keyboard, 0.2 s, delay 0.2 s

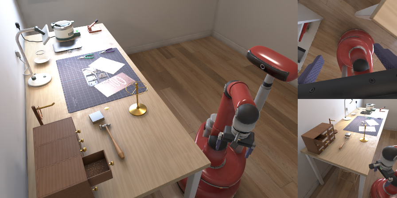R 352 769 546, 0 100 0, -94 0 35, 110. Camera 822, -1 65 76, 100 1 0

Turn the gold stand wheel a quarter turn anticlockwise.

> a15 r11 w10 k1 e4 j2
